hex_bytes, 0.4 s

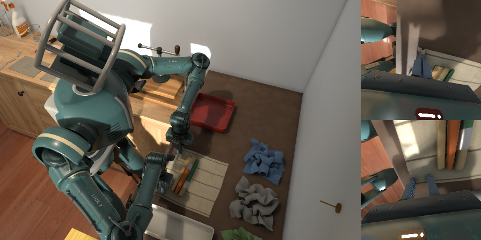R -80 1004 513, -1 100 0, 93 1 -37, 29. L 4 1004 706, 1 100 1, 93 -1 -38, 2. Base. Camera 1017, 0 75 66, 100 -1 0

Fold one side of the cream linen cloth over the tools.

8058177FF7EE802805E23800800800800800800FC9800800800
